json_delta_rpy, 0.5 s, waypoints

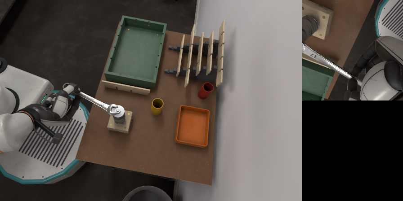R 396 146 129, 6 99 -16, -6 -15 -99, 0, tips 24 55 153, 27 75 156, 9 63 89, -15 60 80, -31 59 72. Camera 701 -68 772, -8 39 -92, 93 36 7

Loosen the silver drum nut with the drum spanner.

{"arm": {"position": {"x": 11.7, "y": 1.6, "z": 0.5}, "rotation": {"roll": 0.0, "pitch": -0.1, "yaw": -0.1}, "thumb": {"thumb_x": 3.3, "thumb_y": 21.4, "thumb_z": -12.5}, "index": {"index_x": 4.8, "index_y": -22.7, "index_z": -14.9}, "middle": {"middle_x": 0.0, "middle_y": -0.5, "middle_z": 0.7}, "ring": {"ring_x": -0.3, "ring_y": 0.4, "ring_z": -0.1}, "little": {"little_x": 0.7, "little_y": 0.1, "little_z": 0.3}}}
